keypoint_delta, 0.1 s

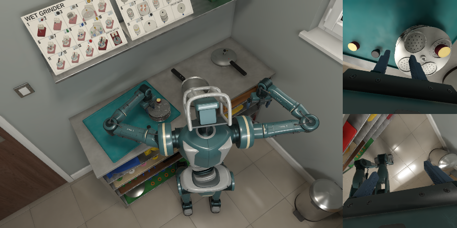R 447 1304 921, 0 100 0, 100 0 7, 110. L -243 1385 988, 1 100 0, 69 0 72, 46. Base. Camera 1498, -6 82 56, 100 7 0

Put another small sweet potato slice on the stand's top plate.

R500500500500500500500500500 L475515453500499499500499499
